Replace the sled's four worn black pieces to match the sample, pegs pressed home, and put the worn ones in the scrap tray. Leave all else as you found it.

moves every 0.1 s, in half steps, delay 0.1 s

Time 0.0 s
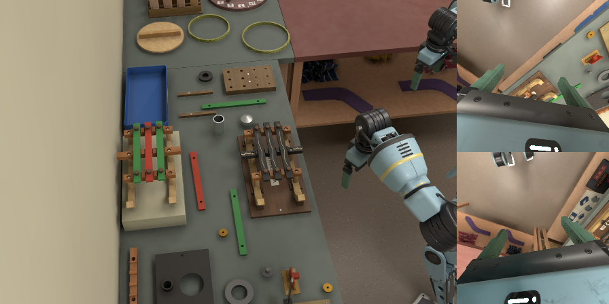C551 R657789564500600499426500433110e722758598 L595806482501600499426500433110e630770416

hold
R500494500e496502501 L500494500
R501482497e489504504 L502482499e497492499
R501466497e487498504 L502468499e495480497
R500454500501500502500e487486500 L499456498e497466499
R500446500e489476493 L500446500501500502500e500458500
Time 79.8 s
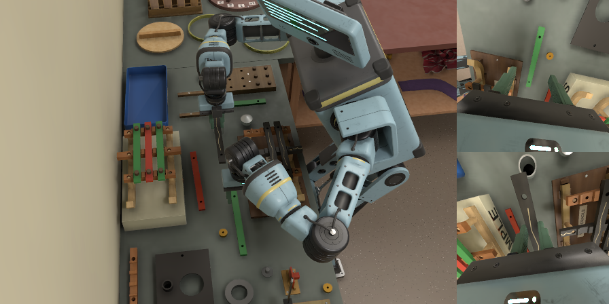C551 R488826555501600500599499511021e496783632 L512825474501600500401501490066e561788419

R417490588e513488567
R412502591499500503500
R412500591499500504500
R412502593501502504500
R412500593
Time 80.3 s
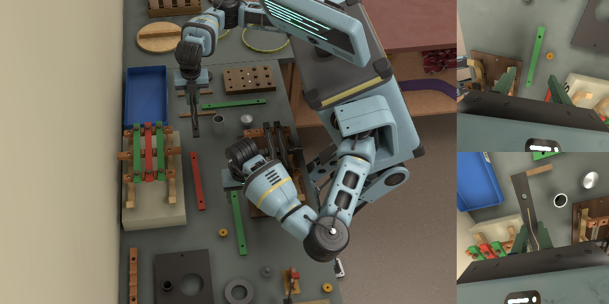C551 R465823580499600499599501510021e500782648 L511825474501600500401501490066e562788419

R412500593
R414500591499502504500
R414500591e504492513
R412500591501500504500e501488502
R412500591501500504500e494486487
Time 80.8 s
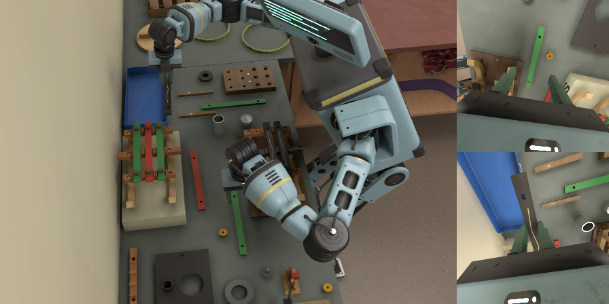C551 R441824606497600499600503509021e502780653 L512825474501600500401501489066e561789419

R415506588499502504500
R423534579
R437568564501500504500
R462594538
R483604514
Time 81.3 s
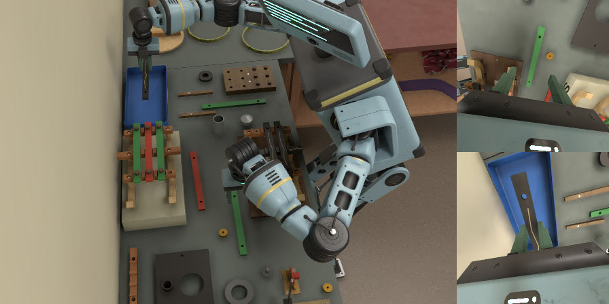C551 R421834628494600498599506508021e499784644 L511825474501600500401501489066e561789419

R496584501
R499554498
R499524496
hold
hold
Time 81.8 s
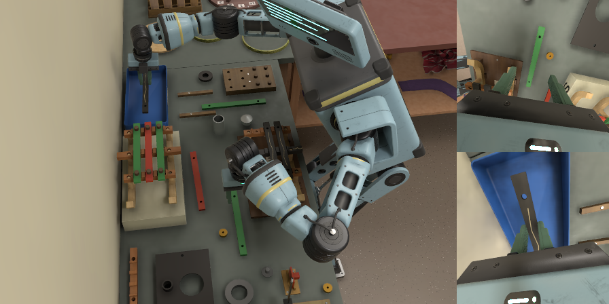C551 R420850628494600499599506508021e499791642 L511825474501600500401501490066e561789419

R502500499
hold
hold
hold
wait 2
R500510500
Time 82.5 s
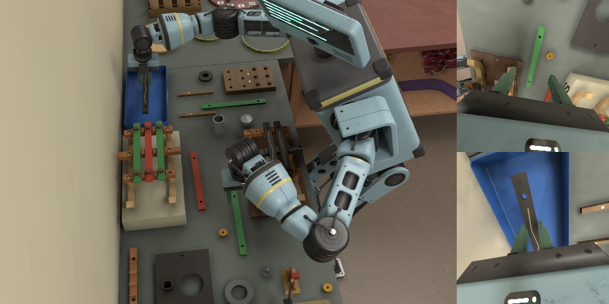C551 R420850628494600499599506508021e499791643 L511825474501600500401501490066e561789419

R500524500
R499544498
R500556500498500501500
R500552500
R500538500
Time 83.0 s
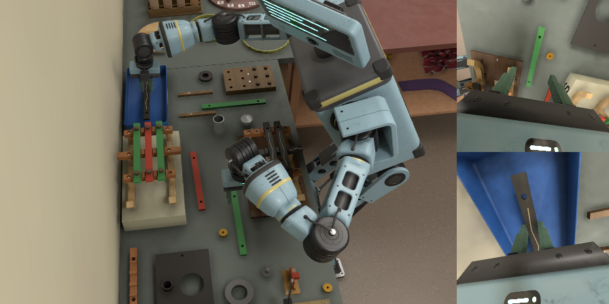C551 R420861628494600498599507508021e499796640 L511825474501600500401501490066e561789419

R500526500
R500520500
R500512500
hold
hold
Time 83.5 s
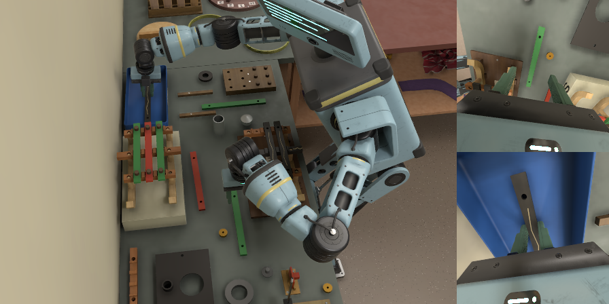C551 R420866628493600498599507508021e499798638 L512825474501600500401501490066e561789419

R500500500
hold
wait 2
R500502500500500500510
R500502500500500500506
R500502500
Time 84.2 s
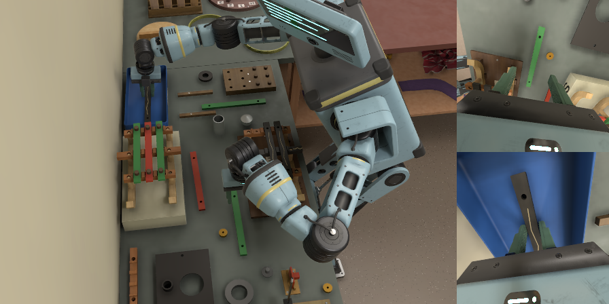C551 R420866628493600498599507508030e499798638 L512825474501600500401501490066e561789419

R500502500
hold
hold
R500484500
R500462500
R500430500
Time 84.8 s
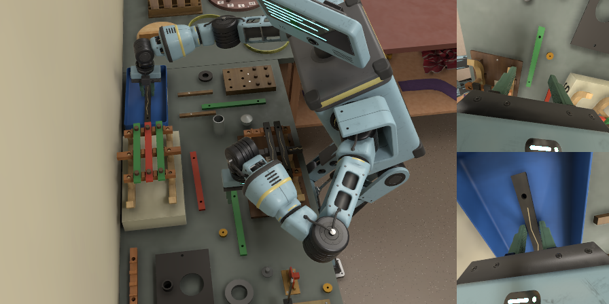C551 R420863628493600498599507508027e499798638 L511825474501600500401501490066e561789419

R503414497
R522428483
R543456471499500498500
R555470468
R568476455499500498500e521494552
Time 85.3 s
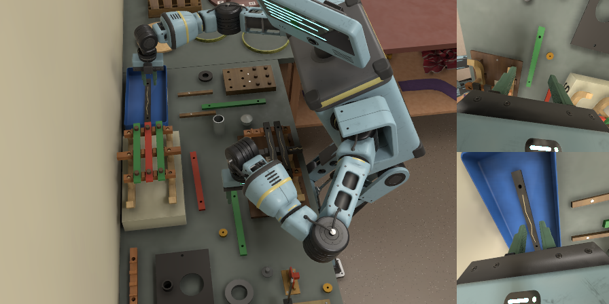C551 R428845623494600498599506509027e502792652 L511825474501600500401501490066e561789419

R585484443e522496550
R597490437e522504543
R604492433501500496500e518506530
R606490430e513504521
R604490431499498496500e505502509
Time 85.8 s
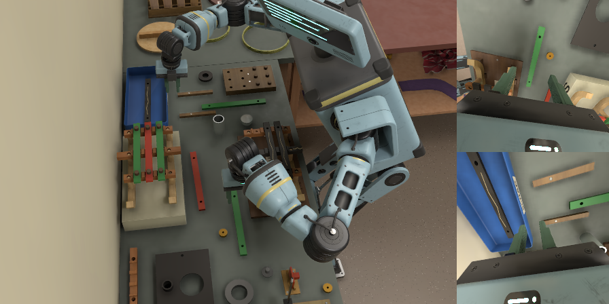C551 R454841606495600499599505509027e508792663 L511825474501600500401501489066e561789419

R606492430
R606490430499500496500
R606490430
R606490430501498496500
R606490430
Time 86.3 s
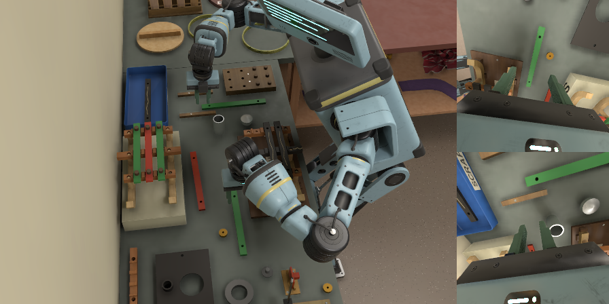C551 R483838587497600499599503510027e506793660 L512825474501600500401501490066e561789419

R606490430e476500451
R606490430499500496500e475498441
R606488430
R606488430499498496500e472482419
R606490430501498496500e471472411
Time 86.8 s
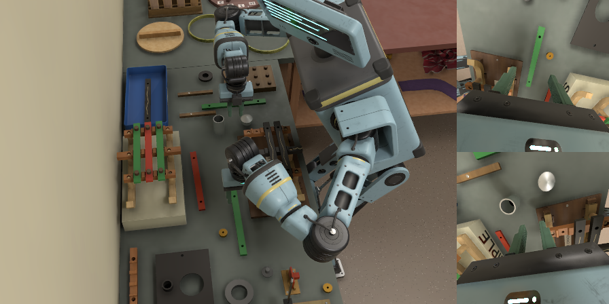C551 R509836570499600499599501510027e501794647 L511825474501600500401501490066e561788419

R603488433e478482400
R599490437e487494395
R576498450499500498500
R547508470
R521512487
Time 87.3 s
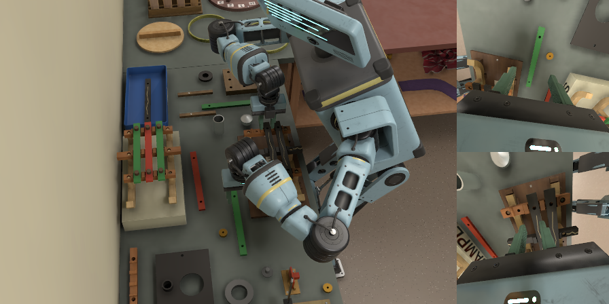C551 R534834553500600500599500511027e496790619 L512825474501600500401501490066e561788419

hold
hold
hold
R500500500
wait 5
R497500499
hold
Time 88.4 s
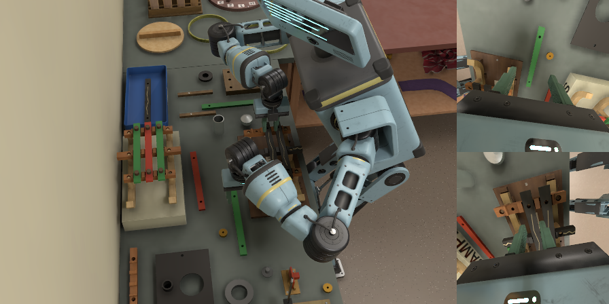C551 R535835553501600500599499511027e496791618 L511825474501600500401501490066e561788419

hold
R501500497
R503500482
R502506468
R502528468
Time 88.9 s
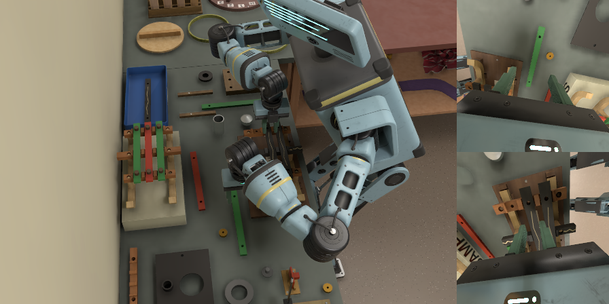C551 R535835549501600500599499511027e496791614 L512825474501600500401501489066e561788419

R502548480
R499544492
R499530498
R500514500
R500504500500500500473
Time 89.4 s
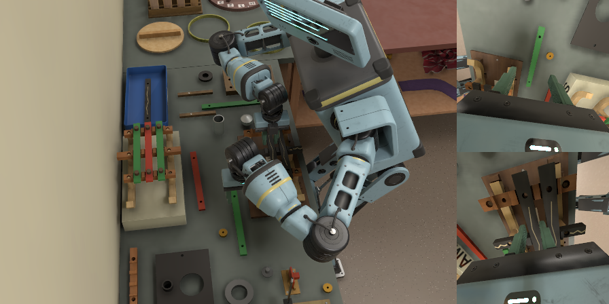C551 R535845546501600500599499511027e497796613 L511825474501600500401501490066e561788419

hold
hold
hold
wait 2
R500486500
R500470500
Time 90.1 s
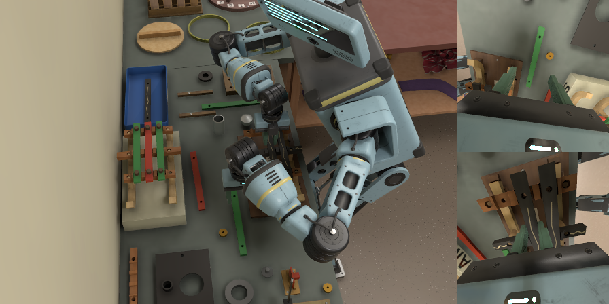C551 R535845546501600500599499511021e497796613 L512825474501600500401501490066e561788419

R500446500
R497426503e492448496
R476418518e491420524
R448424536e494424554
R421452555500500500500
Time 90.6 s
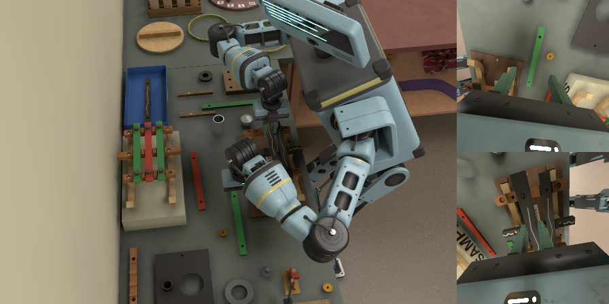C551 R531827549500600500599500511021e495780618 L512825474501600500401501489066e561789419

R404484567
R399500570501502502500
R399502572
R397500573
R397500571501500504500
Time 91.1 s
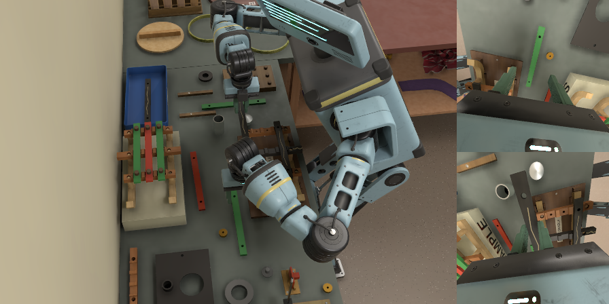C551 R505823567500600499599500510021e499782645 L511825474501600500401501490066e561789419

R399502570e523498566
R399500570499502504500e525496557
R397500571e522498548
R399500572
R399502570501500502500
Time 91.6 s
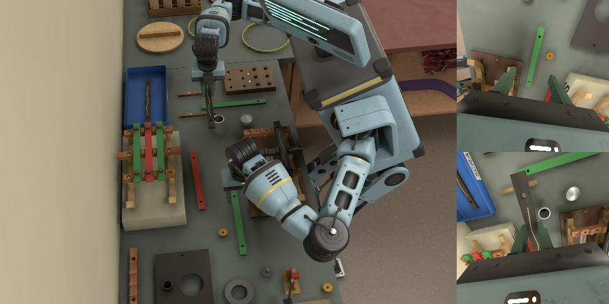C551 R477823588498600499600502509021e505782659 L512826474501600500401501489066e561789419

R399498570
R399500570501500504500
R399500570499502504500
R398500568
R398502568e488488476
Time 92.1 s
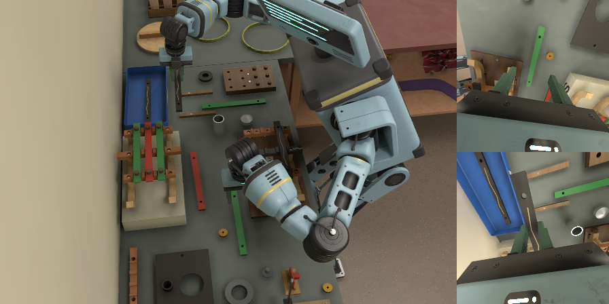C551 R449823608496600498600504508021e505781660 L512825474501600500401501490066e561789419

R401502565501500504500
R406504562
R418530554501500504500
R429562546
R453590530
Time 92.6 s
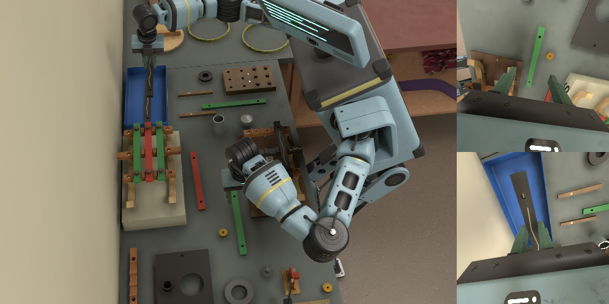C551 R424828626494600498600506508021e500782647 L512825474501600500401501489066e561789419

R478604509
R493590498
R499560496
R501530496
R501512497
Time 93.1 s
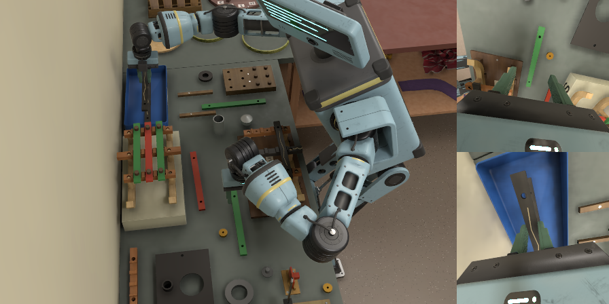C551 R420849629494600499599506508021e499790643 L511825474501600500401501490066e561789419

hold
hold
hold
R500516500500502500500
R500532500
R500546500
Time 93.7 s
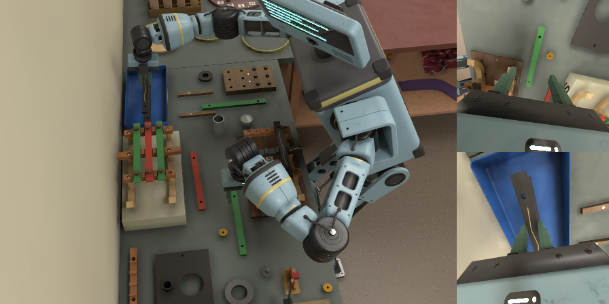C551 R420853629494600499600506507021e499793642 L512825474501600500401501490066e561789419

R500550500
R502542499
R499526498
R500512500
hold
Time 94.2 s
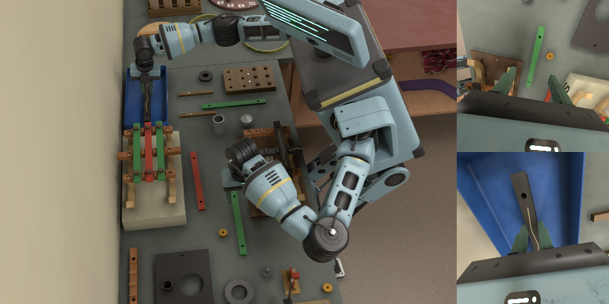C551 R420863628494600499600507507021e499797639 L511825474501600500401501489066e561789419

hold
hold
R500500500500500500510
R500500500500500500506
hold
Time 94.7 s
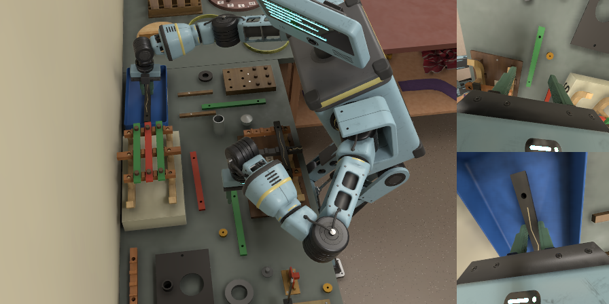C551 R420863628493600499600507507031e499797639 L511825474501600500401501490066e561789419

hold
hold
hold
R500482500
R500458500
R504428499
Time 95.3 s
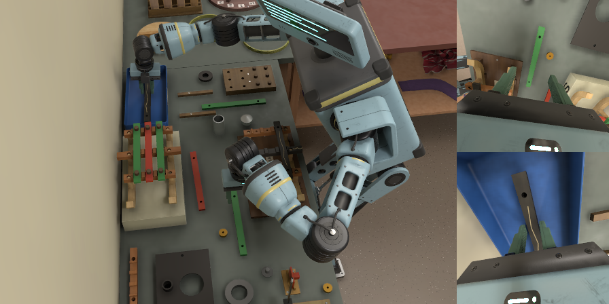C551 R420859629493600499600507507027e499795641 L511825474501600500401501490066e561789419

R510412493e508456537
R531436479
R555470468
R566490462499500498500
R578488454
